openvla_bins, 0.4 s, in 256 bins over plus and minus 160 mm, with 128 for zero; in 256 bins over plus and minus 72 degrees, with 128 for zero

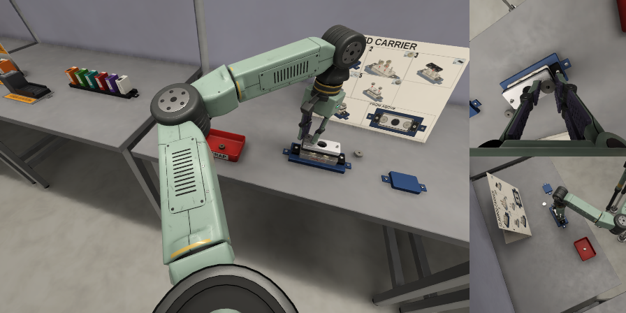R 224 -64 613, 0 68 73, -68 -54 50, 26. Camera 497, 0 -68 -73

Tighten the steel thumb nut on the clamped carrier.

128 128 128 128 131 131 86
